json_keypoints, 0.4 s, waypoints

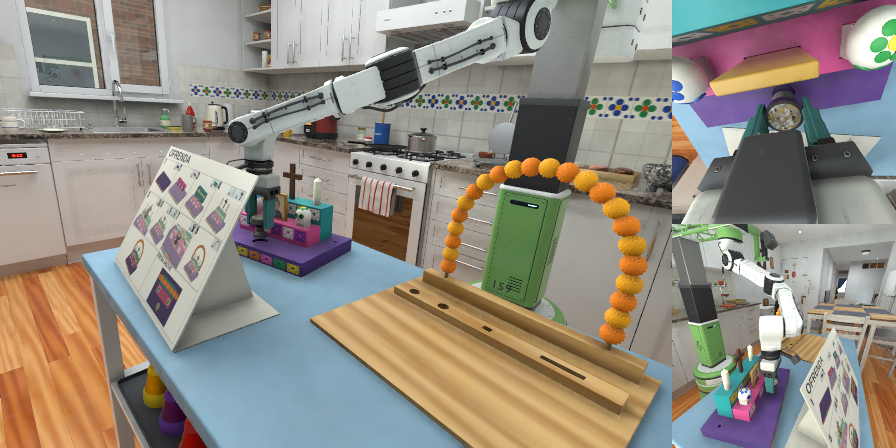R 790 -377 90, -1 1 -100, -19 98 1, 48. Base. Camera 1300 370 375, -69 -65 -30, -70 71 6
{"arm": {"points": [790.3, -378.1, 210.3, 796.2, -410.7, 90.0, 783.1, -343.7, 90.6]}, "base": [0.0, 0.0, 0.000]}

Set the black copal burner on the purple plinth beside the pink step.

{"arm": {"points": [792.8, -378.4, 204.3, 796.7, -407.3, 84.3, 785.5, -350.0, 84.3]}, "base": [0.2, 0.1, 0.000]}
